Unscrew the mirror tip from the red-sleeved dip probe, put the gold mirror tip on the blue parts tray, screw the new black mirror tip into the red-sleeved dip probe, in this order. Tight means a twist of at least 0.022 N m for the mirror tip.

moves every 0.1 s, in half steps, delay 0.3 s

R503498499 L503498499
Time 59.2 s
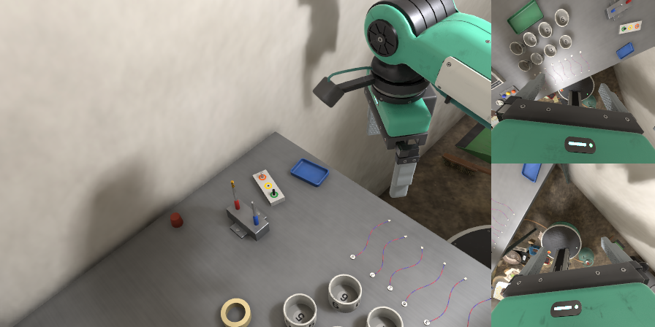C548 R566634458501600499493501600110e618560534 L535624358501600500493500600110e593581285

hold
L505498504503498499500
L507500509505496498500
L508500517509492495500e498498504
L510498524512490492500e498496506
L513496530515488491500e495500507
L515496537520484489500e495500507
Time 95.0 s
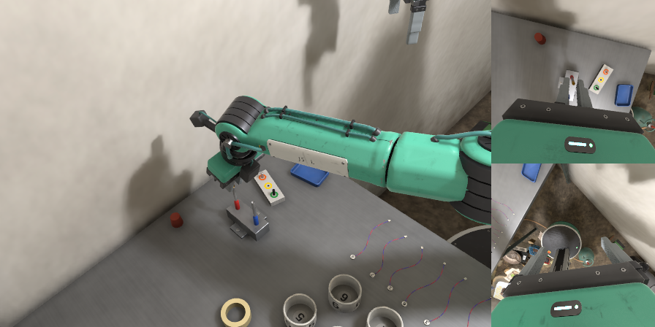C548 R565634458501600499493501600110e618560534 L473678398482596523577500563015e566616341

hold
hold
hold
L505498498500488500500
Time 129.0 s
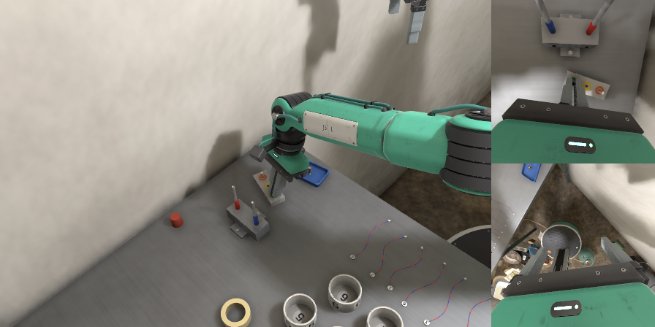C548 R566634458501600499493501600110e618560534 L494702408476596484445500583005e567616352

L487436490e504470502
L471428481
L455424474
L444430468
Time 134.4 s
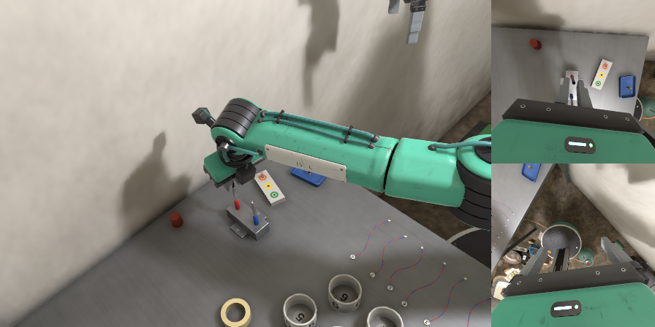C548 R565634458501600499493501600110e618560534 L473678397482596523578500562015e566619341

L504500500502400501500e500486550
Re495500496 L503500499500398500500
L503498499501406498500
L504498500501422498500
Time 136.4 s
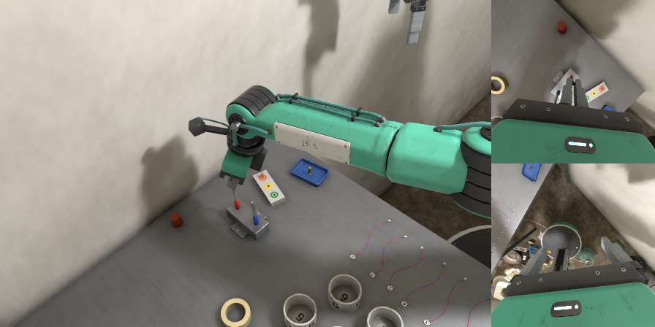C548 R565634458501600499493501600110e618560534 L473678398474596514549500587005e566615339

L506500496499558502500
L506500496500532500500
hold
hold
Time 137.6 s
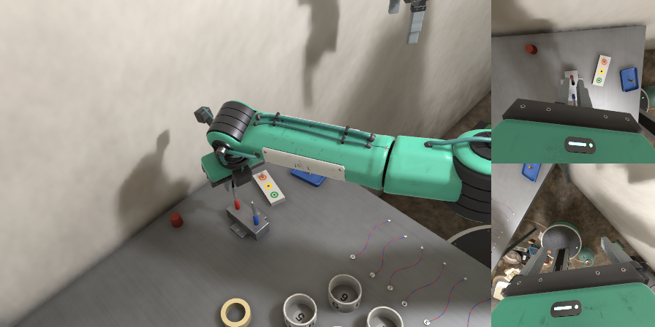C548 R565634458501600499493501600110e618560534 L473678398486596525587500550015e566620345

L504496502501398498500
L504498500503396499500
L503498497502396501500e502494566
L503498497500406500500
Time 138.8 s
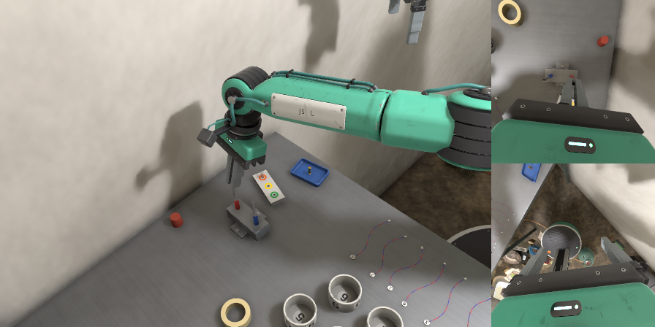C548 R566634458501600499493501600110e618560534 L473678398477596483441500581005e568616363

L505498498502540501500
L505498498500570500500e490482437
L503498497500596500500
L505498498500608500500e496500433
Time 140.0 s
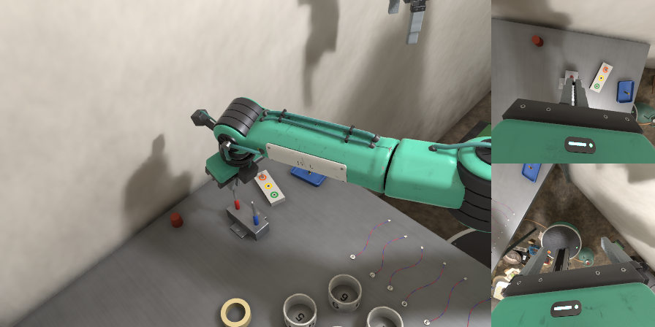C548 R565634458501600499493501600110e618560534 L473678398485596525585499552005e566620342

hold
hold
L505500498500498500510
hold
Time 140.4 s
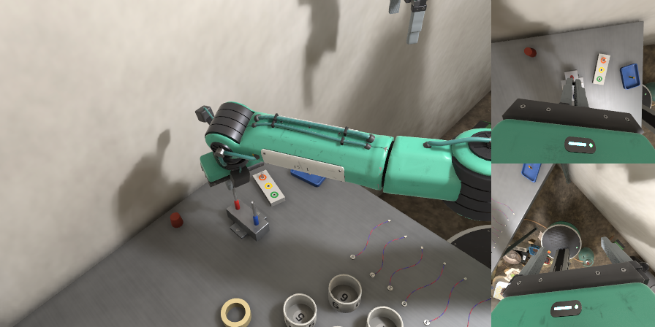C548 R566634458501600499493501600110e618560534 L473678398489596527592500540005e566621347

hold
hold
L506496496499494502500
Re496500498 L504494495500470500500e500486480
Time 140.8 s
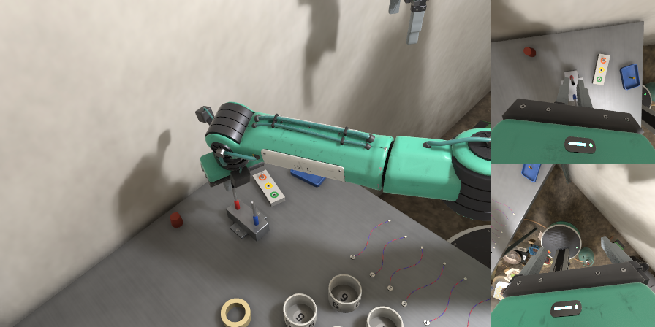C548 R565634458501600499493501600110e618560534 L473678398489596527592500540015e566621347

L503494497500442500500
L504496500500420500500
L504496500502408501500e501476494
L503496499503400499500
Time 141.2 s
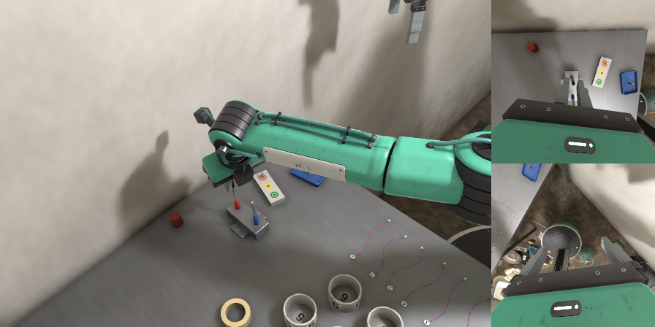C548 R565634458501600499493501600110e618560534 L473678398482596523580500561015e566618341

L503496499503398499500
L504498500501396498500e504490562
L503500497501398498500
L503498499500412500500
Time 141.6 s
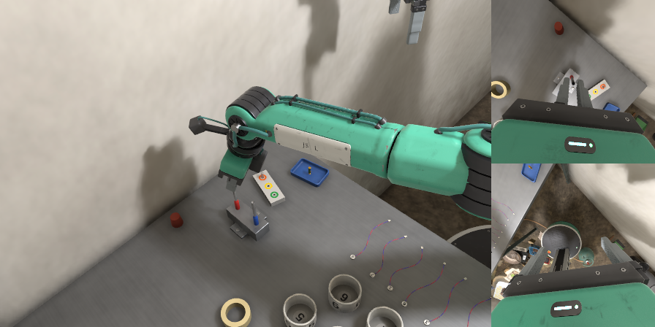C548 R566634458501600499493501600110e618560534 L473678398471596505517500598015e566613343

L505500498500430500500
L506498496500454500500
L506498496500474500484
hold
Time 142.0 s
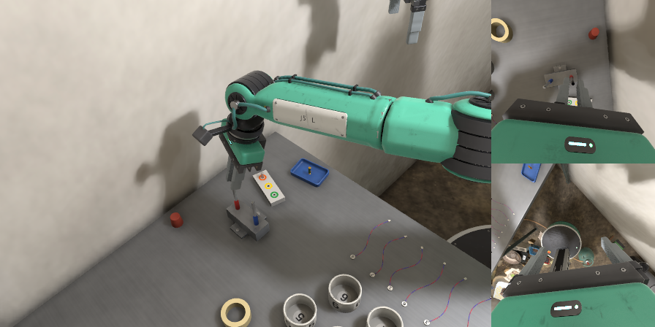C548 R566634458501600499493501600110e618560534 L473678398474596487457500590015e567613355

L505498498499498502500
hold
L505498498500504500500
L505498498500526500500
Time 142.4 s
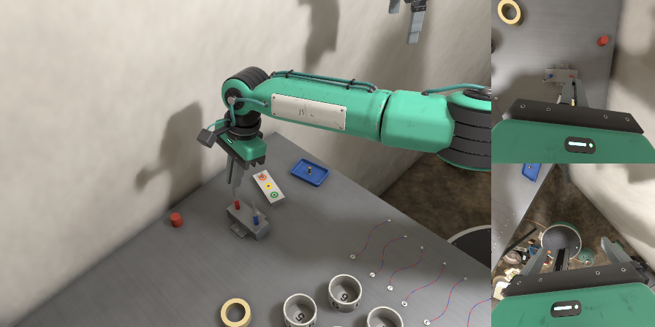C548 R566634458501600499493501600110e618559534 L473678398476596483442500581006e568616363

L505498498500554500500e493478445
L503498497502584501500
L503498499500604500500
L503496499498610499500e497512445
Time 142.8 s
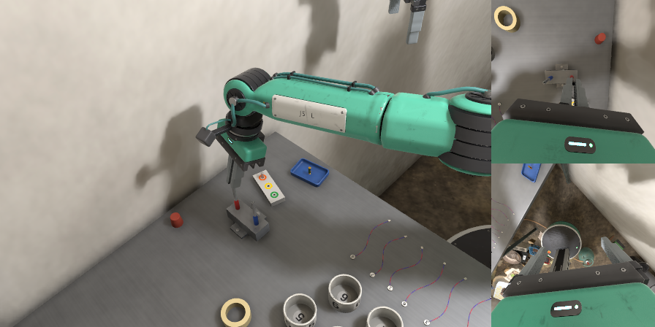C548 R566634458501600499493501600110e618560534 L473678398473596488460500592005e567613355

Re494500498 L504496500499608502500
L503496499499604502500e499528487
Re497508497 L503496497499602502500
L503498497499588502500
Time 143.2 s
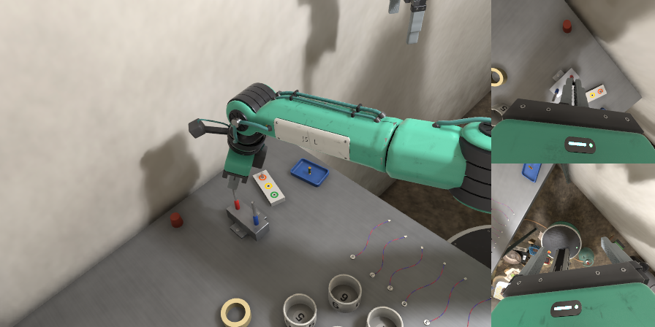C548 R565633458501600499493501600110e618559534 L473678398473596509530500595005e566613343

L505498498498570504500
L505498498499544502500
L505498498500518500500
hold
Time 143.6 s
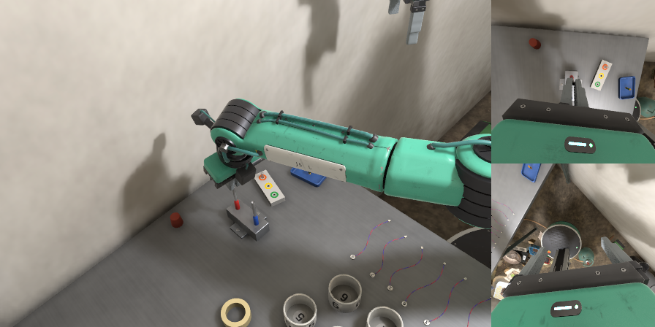C548 R565634458501600499493501600110e618560534 L473678398487596526588500547005e566620344

hold
L505498498502500501510
hold
hold
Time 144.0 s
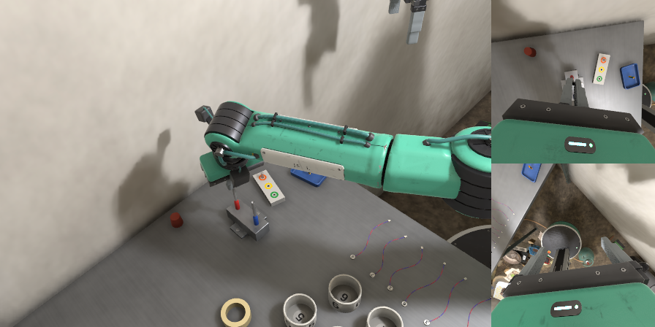C548 R566634458501600499493501600110e618560534 L473678398489596527592500540005e566621347

hold
hold
L504498495499482502500
Re494500498 L503496497500454500500e498482473
L505496498500428500500
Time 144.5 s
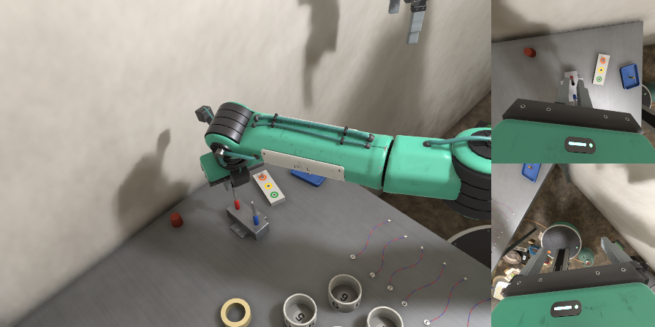C548 R566634458501600499493501600110e618560534 L473678398489596527592499540015e566621347

L504494500500412500500
L504496500503404499500
L503496499503398499500e502476531
L504500500501398498500
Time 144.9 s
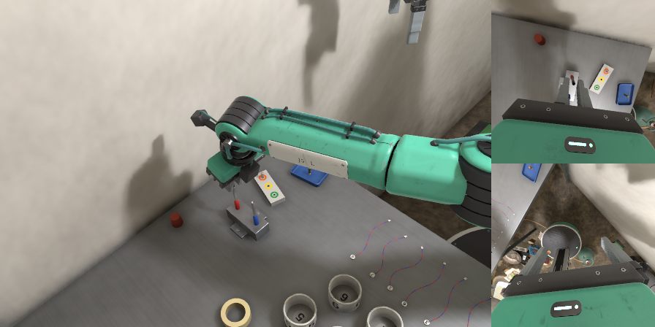C548 R566634458501600499493501600110e618560534 L473678398477596517561501579015e566616340

L503496499500398500500
L503498497500404500500
L503498497500418500500
L505500498502442501500
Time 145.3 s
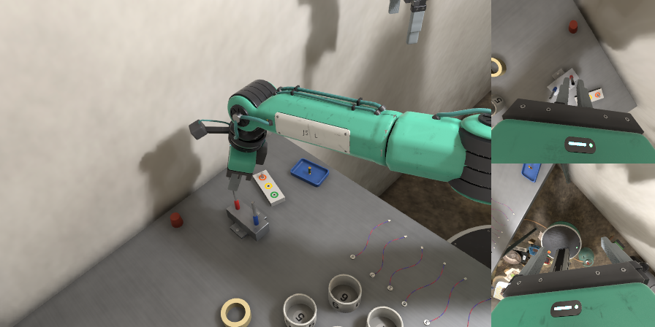C548 R566634458501600499493501600110e618560534 L473678398471596499498500600015e566612345

L505500498500466500500
L504498495500482500484
hold
hold
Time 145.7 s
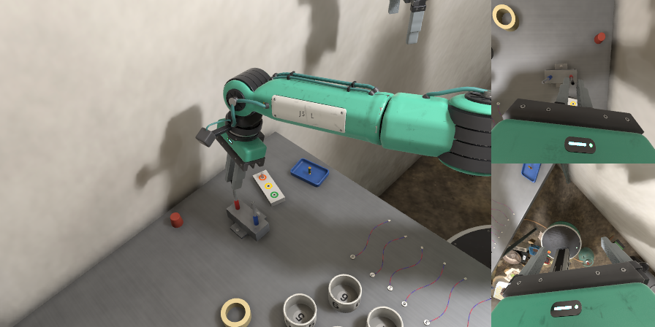C548 R565634458501600499493501600110e618560534 L473678398476596484444500583015e568616362

hold
L505496498500514500500
L505496498500540500500e494480458
L505496498499570502500
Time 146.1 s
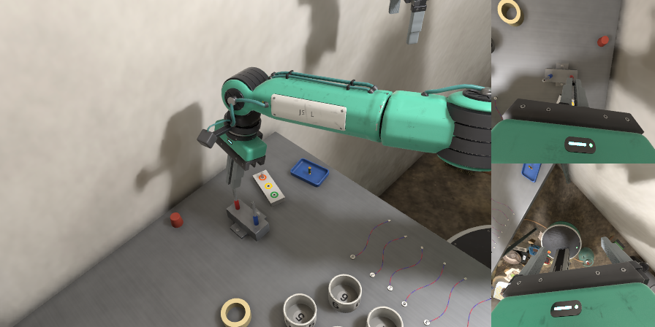C548 R566634458501600499493501600110e618560534 L473678398476596483442500581005e569617363

L505496498499596502500
L504496500500608500500e495502435
L504494500500608500500
L504494500497606501500
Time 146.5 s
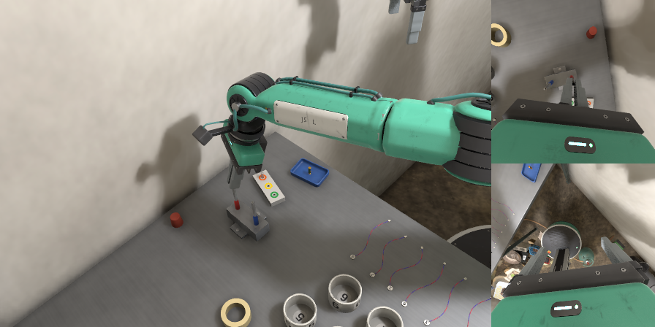C548 R565634458501600499493501600110e618560534 L473678398471596496488500599005e567612348

L504494500497602501500
L503496497499596502500e498532525
L503496497501580503500
L505496498501558503500
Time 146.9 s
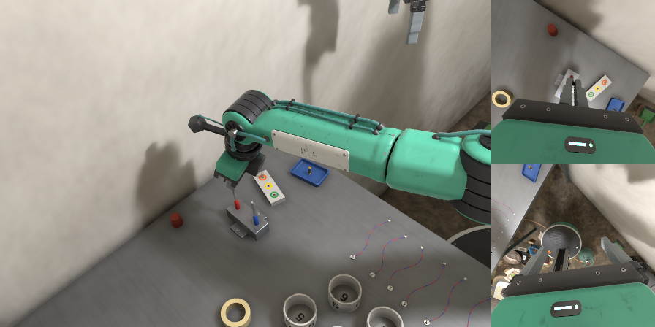C548 R565634458501600499493501600110e618560534 L473678398479596518564500576005e566617340

L505496498499530502500
L505496498499510502500
hold
hold
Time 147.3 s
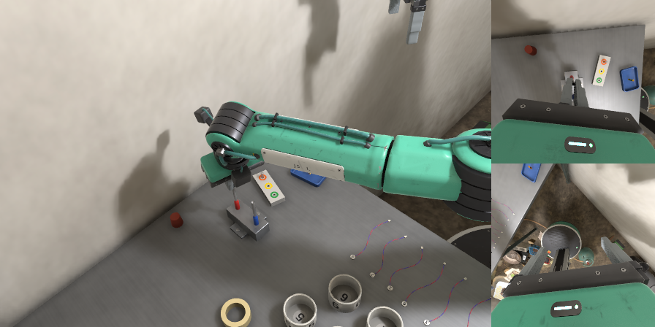C548 R565634458501600499493501600110e618559534 L473678398489596527591499542005e566620345

L505496498500498500510
hold
hold
hold
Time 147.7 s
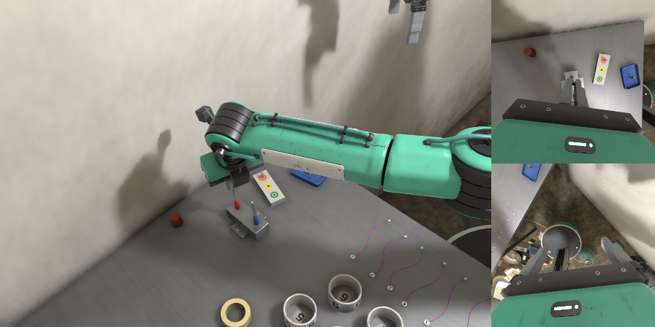C548 R565634458501600499493501600110e618559534 L473678398489596527592500540006e566620347

L504500495500494500500
L503498497500470500500
L505496498500442500500
L505496498502420501500e499476471
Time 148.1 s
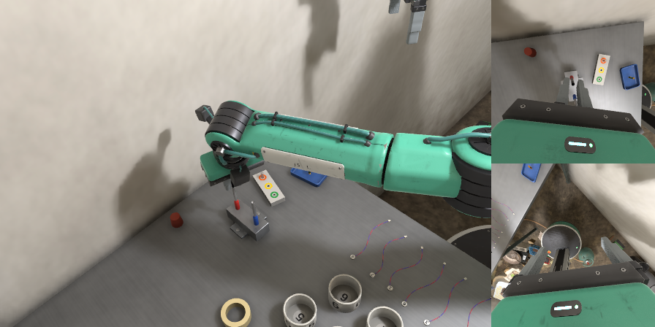C548 R566634458501600499493501600110e618559534 L473678398488596526591500542015e566620347

L503496497502406501500
L504496500503400499500
L504496502501398498500e504482543
L503498499501398498500
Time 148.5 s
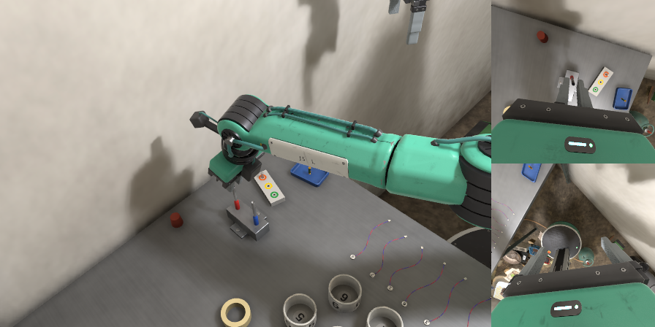C548 R566634458501600499493501600110e618560534 L473678398477596518561500579015e566617340

L503498499500400500500
L505502498500412500500
L505498498500428500500
L504498495500452500500
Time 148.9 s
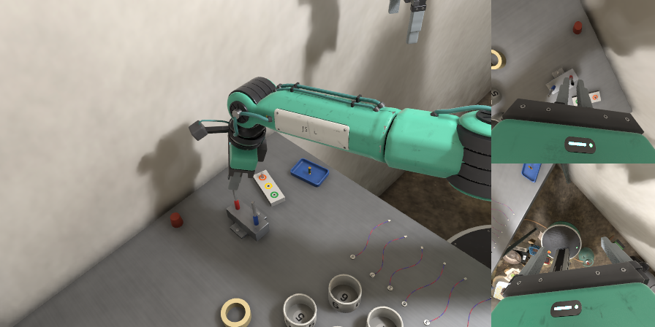C548 R566634458501600499493501600110e617559534 L473678398472596494478500598015e567613351

L506498496500474500485
hold
hold
hold
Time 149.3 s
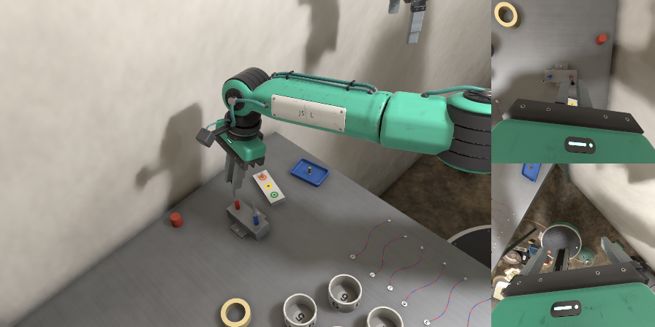C548 R566634458501600499493501600110e617559534 L473678398477596483442501582006e568617363

L505498498499504502500
L504496500499526502500e498484475
L503496497502554501500
L503496497502584501500
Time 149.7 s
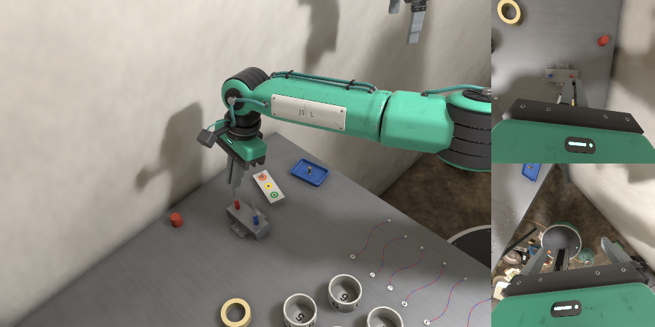C548 R566634458501600499493501600110e617559534 L473678398476596483443500582005e568616362

L503496499500604500500
L503496499497610501500e497510446
L503496499499608502500
L503496499499604502500
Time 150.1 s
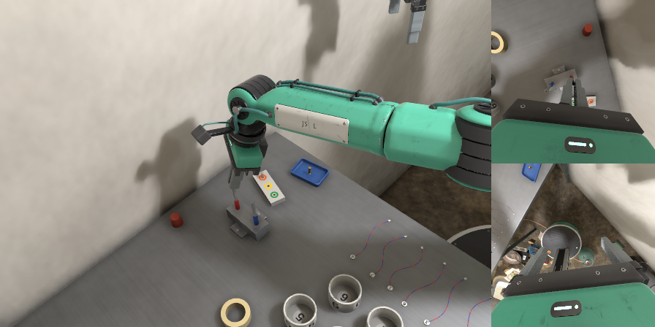C548 R565634458501600499493501600110e618560534 L473679398471596500499500600005e566612346

L503496499498600504500
L503496499498588504500
L503496499499570502500
L504498500499544502500
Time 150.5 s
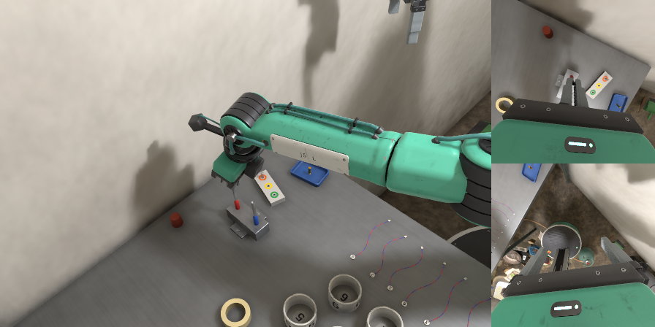C548 R565634458501600499493501600110e618560534 L473679398479596519565499576005e566616340

L504498500501518503500
hold
L505498498
hold
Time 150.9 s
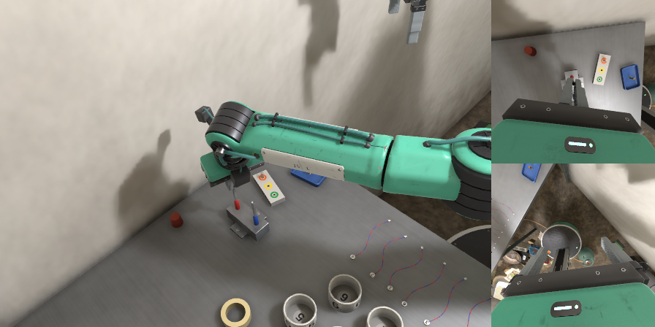C548 R566634458501600499493501600110e618560534 L473678398488596527592500540005e566621346

L505498498500498500510
hold
L505498498500500500500
L503498497
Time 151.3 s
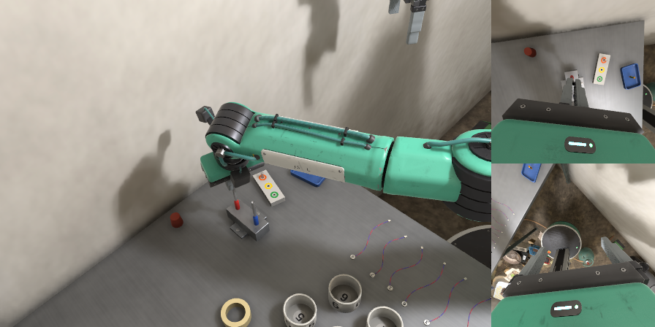C548 R565634458501600499493501600110e618560534 L473678398488596527592500540005e566621346

hold
Re496500498 L505496498500482500500e501492494
L505496498500454500500
L504494495500430500500
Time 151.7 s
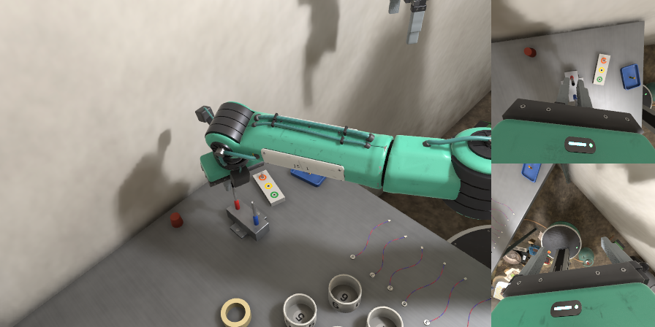C548 R566634458501600499493501600110e618560534 L473678398488596527592500540015e566621347

L505494498502412501500e498474484
L504498500502404501500
L503498499503400499500
L504498500503396499500e501484553
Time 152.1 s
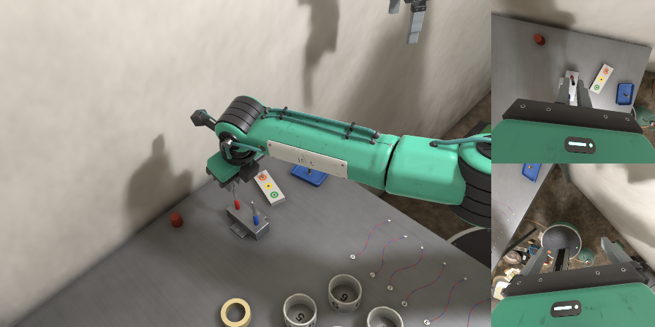C548 R566634458501600499493501600110e618560534 L473678398479596519568500573015e566618341

L503496499501396498500
L503496497501406498500
L505498498500420500500
L503500497500440500500
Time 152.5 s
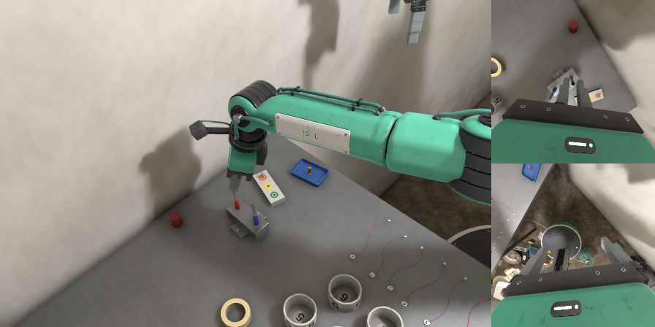C548 R566634458501600499493501600110e618560534 L473678398471596496487500599015e567612349

L506500496500464500500
L506498496500482500485
hold
hold
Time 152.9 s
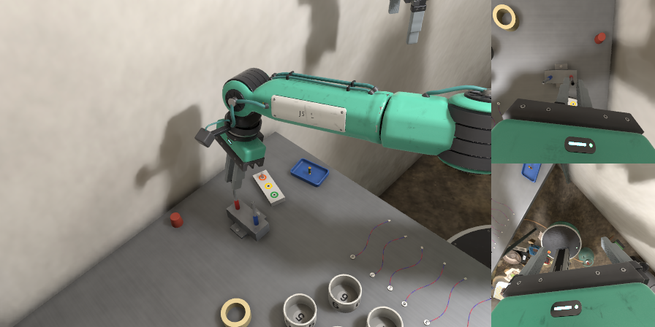C548 R565634458501600499493501600110e618560534 L473678398476596484444500583015e568616362

hold
L505498498499516502500
L504498500499540502500e494480454
L504498500502568501500
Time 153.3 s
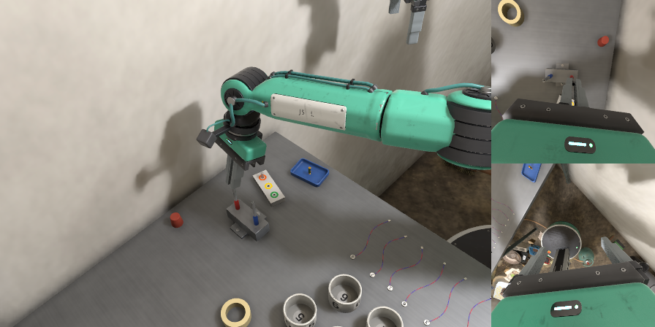C548 R566634458501600499493501600110e618560534 L473678398477596483442500581006e569617364

L504498500500596500500
L504498500500608500500e496500433
L505498498500608500500
L504498500497606501500
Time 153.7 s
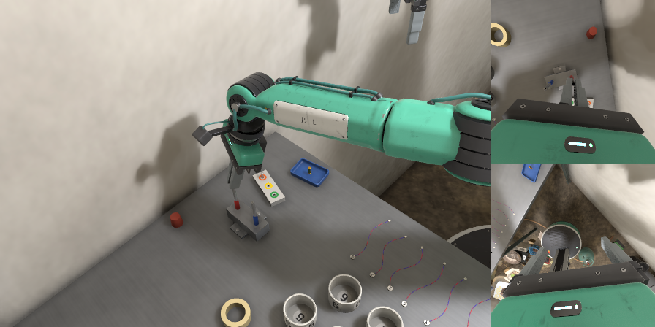C548 R566634458501600499493501600110e618560534 L473678398471596494478500597005e567613353

L505498498497602501500
L505498498499596502500e497534523
L505498498499580502500
L505500498499558502500
